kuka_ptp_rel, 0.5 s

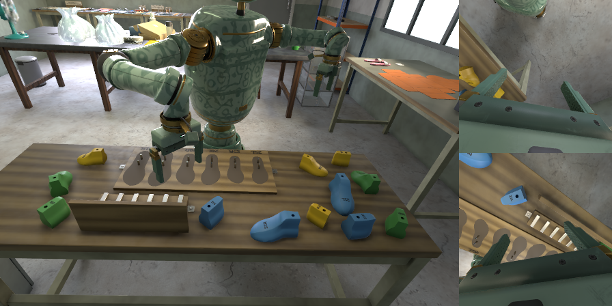R joints 69 86 -53 92 -131 116 147, 425 -554 189, 0 0 -100, 0 -100 0, 110. L joints 97 54 -78 124 135 -122 112, 422 220 212, 0 0 -100, 0 100 0, 110. Torso joints 257. Base. Camera 858 -836 590, -56 60 -57, 71 70 5

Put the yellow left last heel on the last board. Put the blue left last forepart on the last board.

R: PTP_REL {A1 -0.01, A2 -0.01, A3 -0.01, A4 -0.05, A5 0.01, A6 -0.02, A7 -0.03}
SET_base({forward 63.7, left 46.4, turn_left -10.30})
